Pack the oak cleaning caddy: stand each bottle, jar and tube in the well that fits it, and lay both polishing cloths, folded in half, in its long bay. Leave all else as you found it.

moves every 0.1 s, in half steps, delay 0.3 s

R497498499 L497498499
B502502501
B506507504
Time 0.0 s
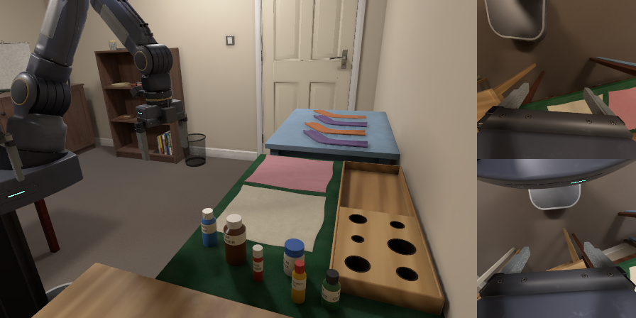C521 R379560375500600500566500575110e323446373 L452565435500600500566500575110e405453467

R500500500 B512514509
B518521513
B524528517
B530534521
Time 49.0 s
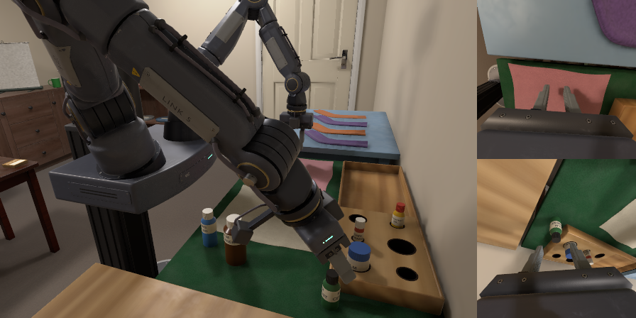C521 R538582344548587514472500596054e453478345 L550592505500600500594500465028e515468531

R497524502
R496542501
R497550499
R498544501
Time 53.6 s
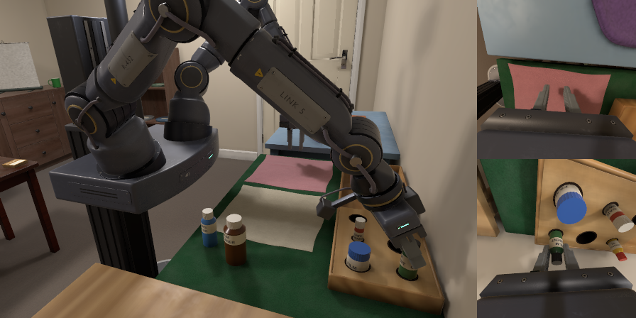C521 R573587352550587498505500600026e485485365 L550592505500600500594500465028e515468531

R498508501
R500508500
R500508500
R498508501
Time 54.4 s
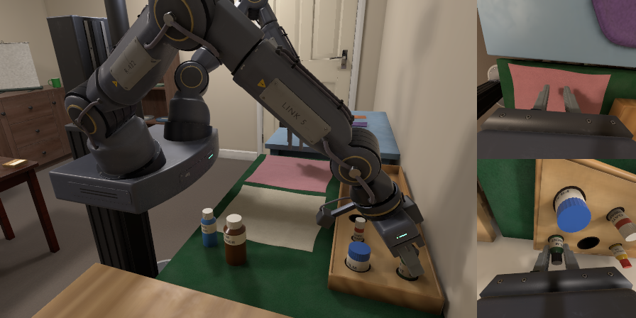C521 R573592352550587498505500600026e487488364 L550592505500600500594500465028e515468531

hold
R498500501
hold
hold
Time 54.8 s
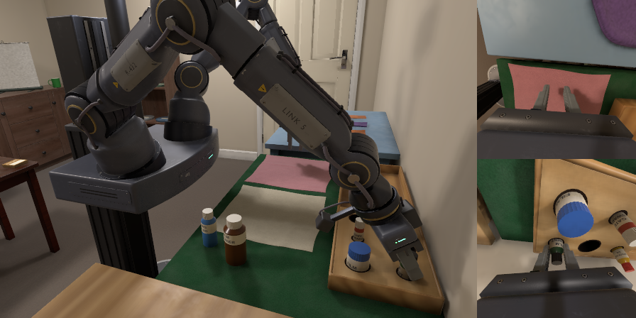C521 R573593352550587498505500600026e487489364 L550592505500600500594500465028e515468531

R498500501500500500533
hold
hold
hold
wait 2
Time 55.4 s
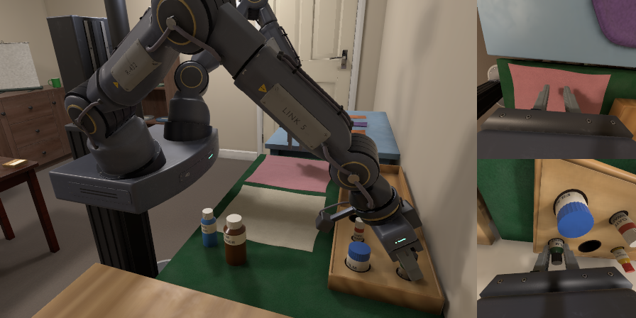C521 R573593352550587497505500600034e487489364 L550592505500600500594500465028e515468531

R497488499
R494472502
R480450506501500504500
R457430515500504507500
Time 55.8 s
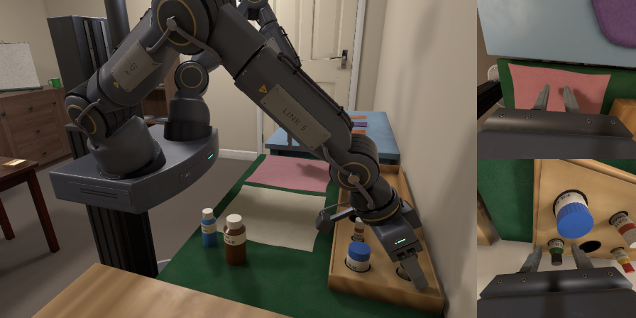C521 R573593352550587497505500600059e487488364 L550592505500600500594500465028e515468531

R430428526501506512500
R408444536503508515500
R396464539502510518500
R387478543502512518500
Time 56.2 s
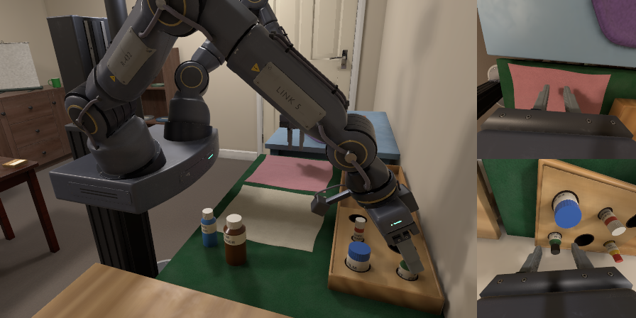C521 R567582354547588497507500600059e481476369 L550592505500600500594500465028e515468531

R385488544502512521500
R388494545503510519500
R386496546503510519500
R383496545503510519500
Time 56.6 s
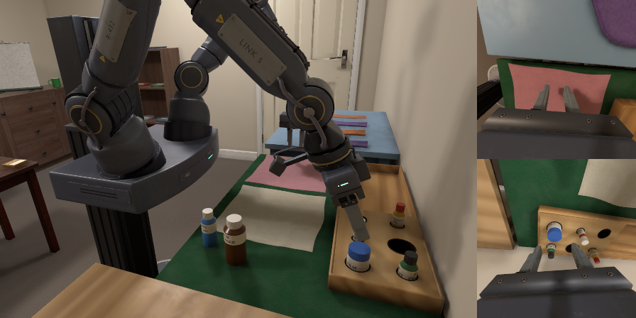C521 R546575362536593495514500599059e471462377 L550592505500600500594500465028e515468531

R382496546505512521500
R383496545505512521500
R385498544505510518500
R383500545505510518500
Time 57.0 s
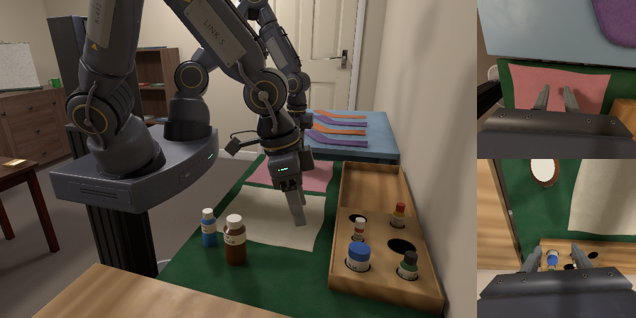C521 R522574372523597495521500598059e461454384 L550592505500600500594500465028e515468531

R388506545505510518500
R392512544505510518500
R414518534506508515500
R444522521504506509500
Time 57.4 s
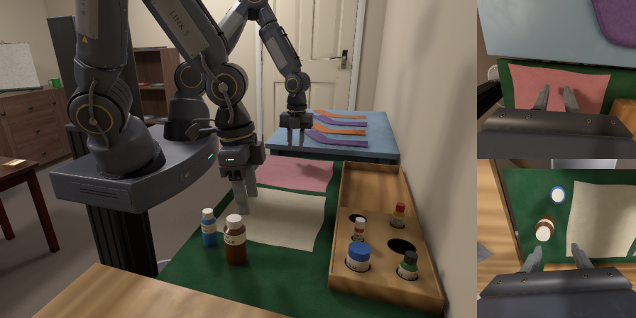C521 R499574381510600497529500596059e451449388 L550592505500600500594500465028e515468531

R471520510502504506500
R486512505
hold
hold
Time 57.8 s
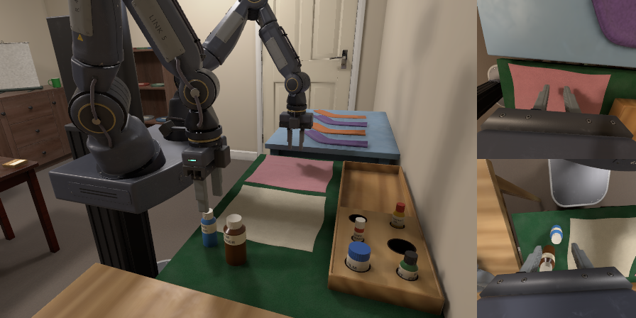C521 R484578387501600500534500594059e450449389 L550592505500600500594500465028e515468531

hold
R498514501
R498532501
R498552501
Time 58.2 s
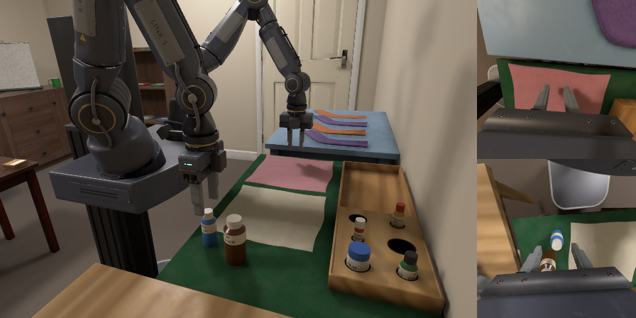C521 R483579388500600500534500594059e451449389 L550592505500600500594500465028e515468531

R498558501
R498550501
R498538501
R499520498501500497500
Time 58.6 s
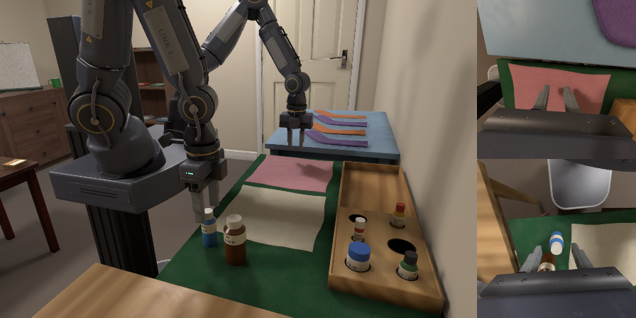C521 R483587388499600500534500594059e464454389 L550592505500600500594500465028e515468531

R497508499
hold
hold
hold
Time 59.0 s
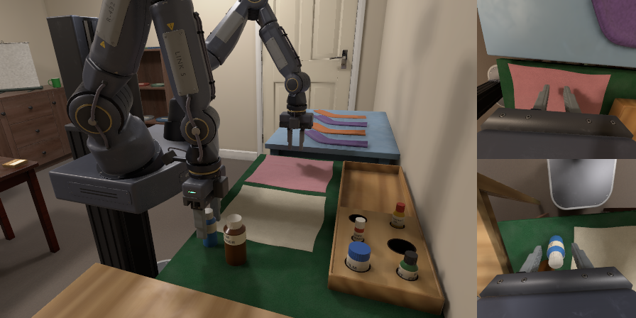C521 R483594388500600500534500594059e471458388 L550592505500600500594500465028e515468531

R499498498500500500467
hold
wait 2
R498500501
hold
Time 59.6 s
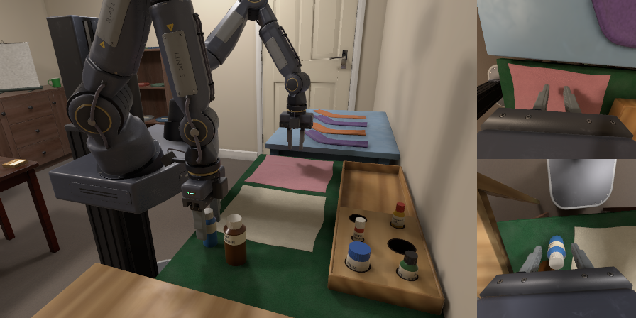C521 R483594388500600500534500594059e471458388 L550592505500600500594500465028e515468531

hold
hold
R497490499
R497476499500500500494
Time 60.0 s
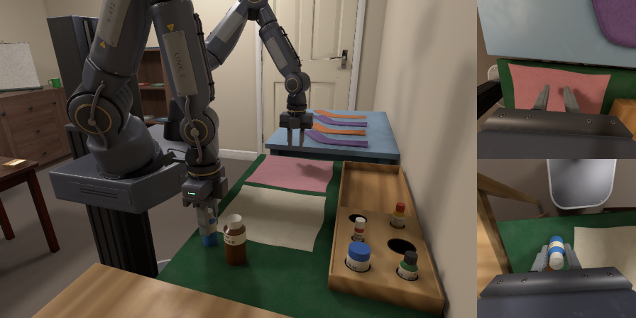C521 R483594388500600500534500594031e471458388 L550592505500600500594500465028e515468531

R503452501
R513428501
R536418502
R559426506500498500500
R584448506500496500500
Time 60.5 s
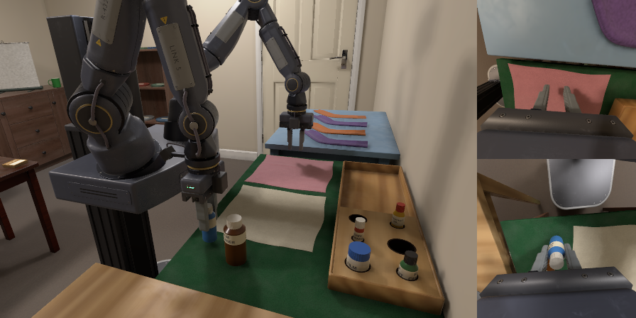C521 R483587388500600500534500594031e459452389 L550592505500600500594500465028e515468531

R598472509500496500500
R602490508500496500500
R605498509
R604500507500496500500
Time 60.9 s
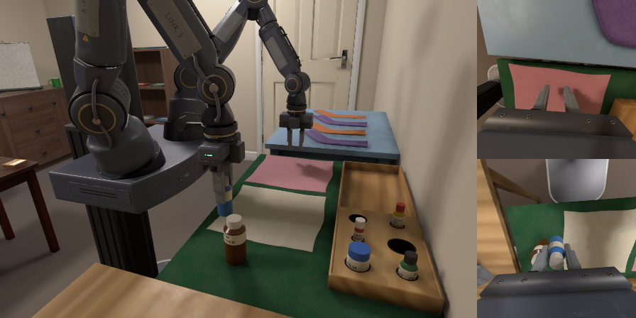C521 R497574389500600500533500595031e456450391 L550592505500600500594500465028e515468531

R602500508
R603498510499496498500
R605498509501496497500
R605498509501496497500
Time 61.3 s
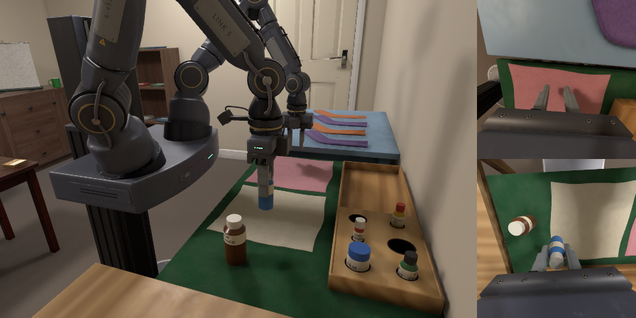C521 R519574391499600500530500595031e470456393 L550592505500600500594500465028e515468531

R605498506500496500500
R602502508
R601508506499496498500
R589520507
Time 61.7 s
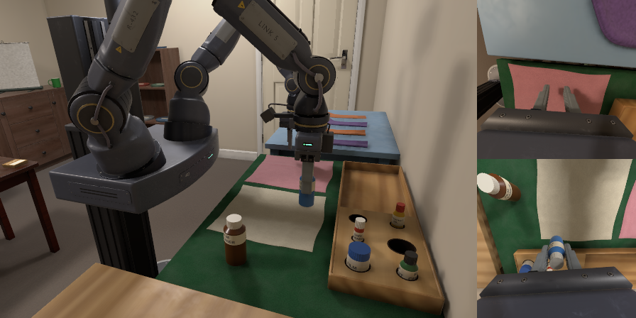C521 R539573393500600500528500596031e480463395 L550592505500600500594500465028e515468531

R574536506501498497500
R548544504
R524540500
R509524499
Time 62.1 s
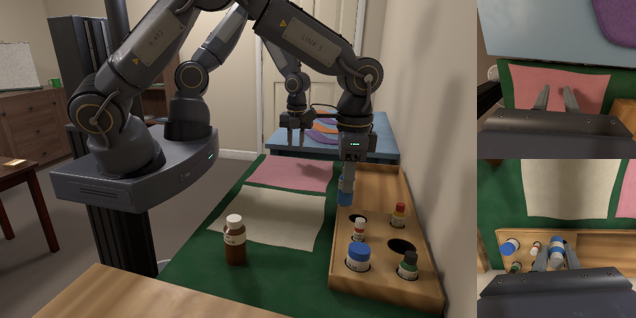C521 R562577395499600500525501597031e496479398 L550592505500600500594500465028e515468531

R502512499
hold
R497500499500498500500
hold
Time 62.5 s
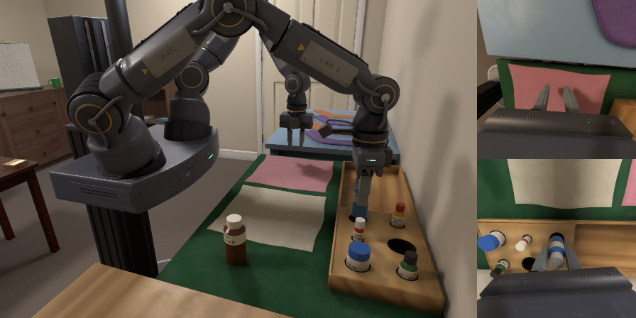C521 R567584395500600500525500597031e500485398 L550592505500600500594500465028e515468531

hold
hold
R496500501
R494502502
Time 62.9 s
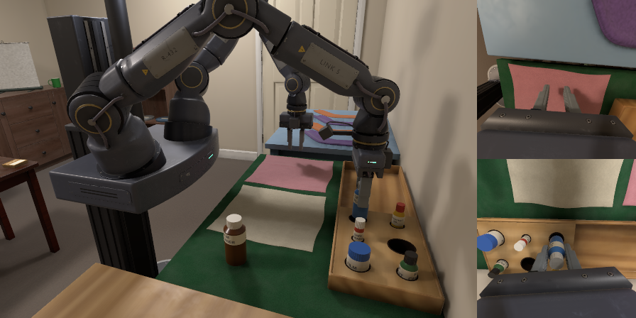C521 R567584395500600500524500597031e500485398 L550592505500600500594500465028e515468531

R494506502
R496508501
R497508499
R499508498
R499508498
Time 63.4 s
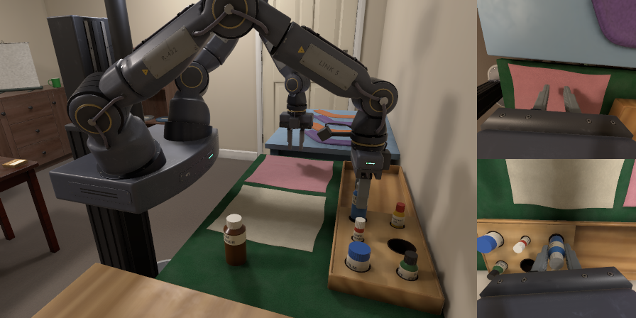C521 R566586395500600500524500597031e500485398 L550592505500600500594500465028e515468531

R497508499
R497508499
R496508498
R499508498
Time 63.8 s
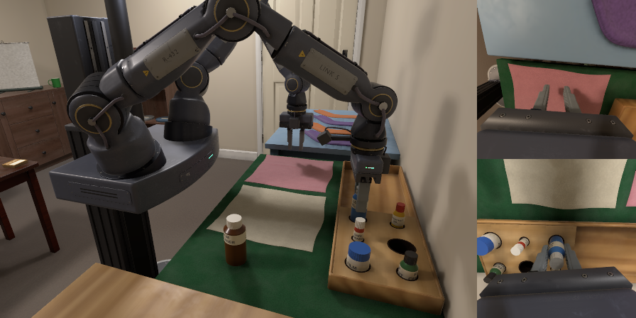C521 R567588395500600500524500597031e501486398 L550592505500600500594500465028e515468531

R499508498
R497510499
R497510499
R497508499
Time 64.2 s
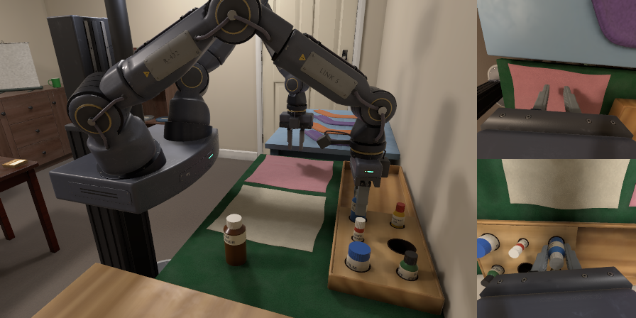C521 R567590395500600500524500597031e501488398 L550592505500600500594500465028e515468531

R499508498
R497506499
hold
hold
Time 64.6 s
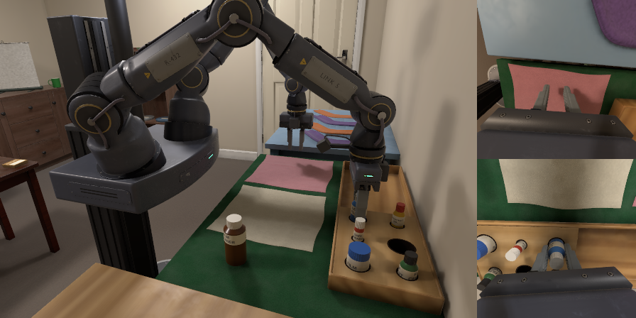C521 R567592395500600500524500597031e502489398 L550592505500600500594500465028e515468531

R497500499500500500539
hold
hold
hold
hold
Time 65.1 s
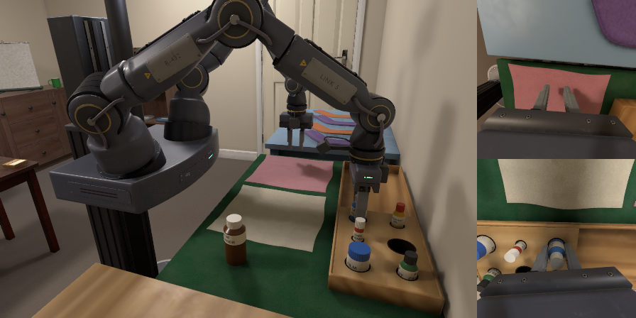C521 R567593395500600500524500597031e502489398 L550592505500600500594500465028e515468531

hold
hold
hold
R499490498
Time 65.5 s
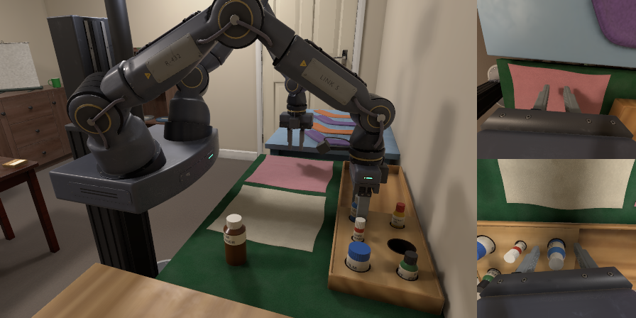C521 R566593395500600500524500597070e502489398 L550592505500600500594500465028e515468531

R497474499
R491450497
R478428493499502498500
R454430485499502496500
R425452478498504494500
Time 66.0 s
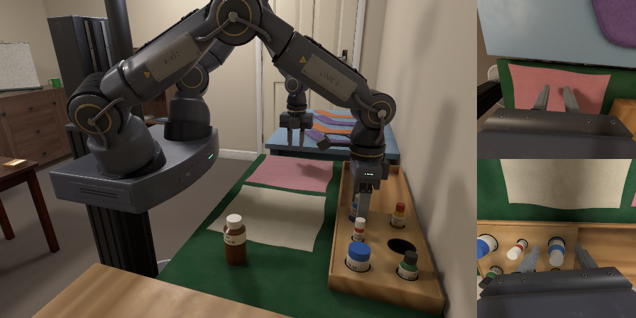C521 R566588395500600500524500597070e500486398 L550592505500600500594500465028e515468531

R403476471497504492500
R397486469499504491500
R394488468499504491500
R393490466497506492500
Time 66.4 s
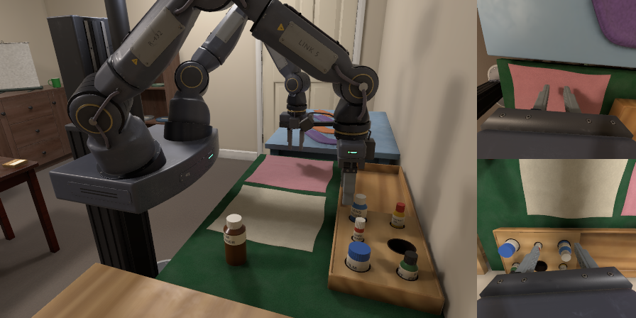C521 R553577391504600498527500596070e488470396 L550592505500600500594500465028e515468531

R395490470497504492500
R394490468497504492500
R397490469498504494500
R394490468497506492500
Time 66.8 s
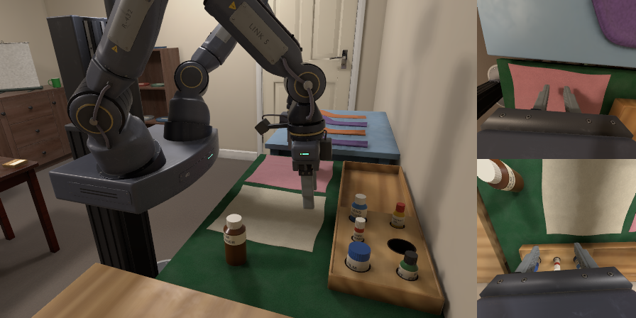C521 R531575384511599497530500595070e472458391 L550592505500600500594500465028e515468531

R398492470497504492500
R402494472497504492500
R421502476497504495500
R448510484
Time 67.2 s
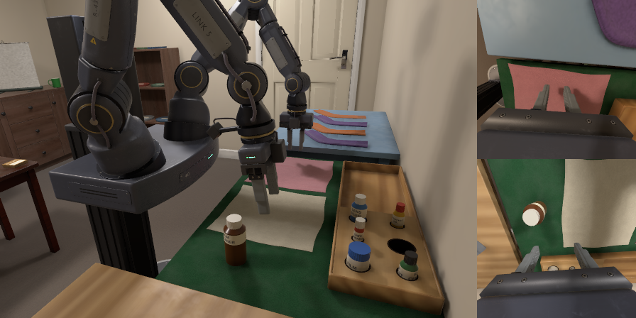C521 R510573378517598494533500594070e456451388 L550592505500600500594500465028e515468531

R474512491
R489508495500500500500
hold
hold
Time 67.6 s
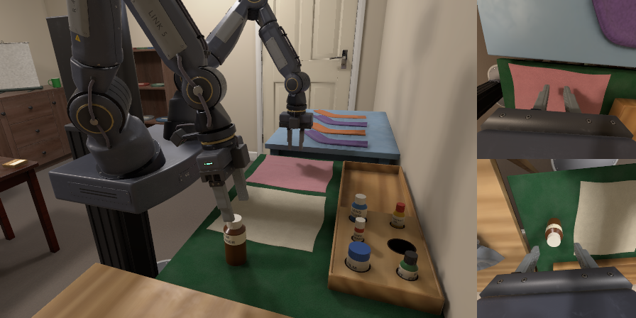C521 R498575374519598493534500594070e449449386 L550592505500600500594500465028e515468531

hold
R497514499
R496530498
R494550499
R497558499
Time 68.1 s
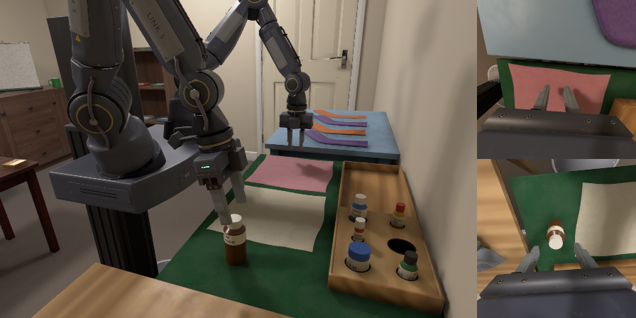C521 R498575374520598493535500594070e450449386 L550592505500600500594500465028e515468531

R497552499
R497536499
R498518501
R498508501
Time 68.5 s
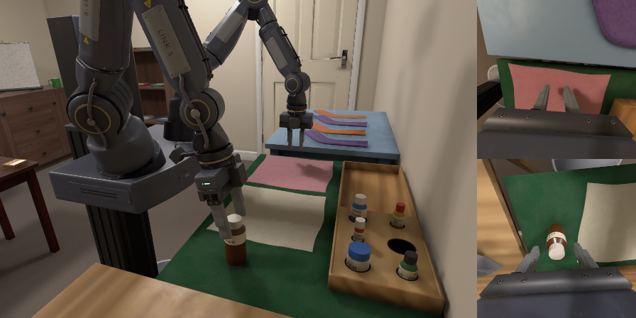C521 R497586374519598493534500594070e463455385 L550592505500600500594500465028e515468531

hold
hold
hold
R499498498500500500467
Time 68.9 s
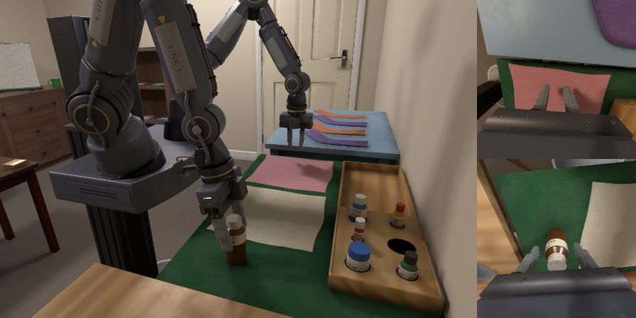C521 R497590374519598493535500594070e467457384 L550592505500600500594500465028e515468531

hold
hold
hold
hold
hold
